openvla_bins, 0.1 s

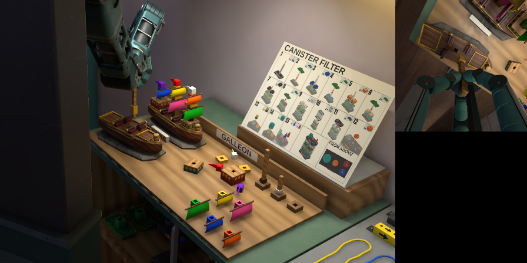R -196 -147 1666, -6 88 47, 72 36 -59, 6, tips 0 -9 152, 11 6 152, -10 6 152. Base. Camera 1705, 6 -88 -48

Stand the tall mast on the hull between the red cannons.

125 133 132 128 126 127 0 128 128 128 128 128 128 128 128 128 128 128 128
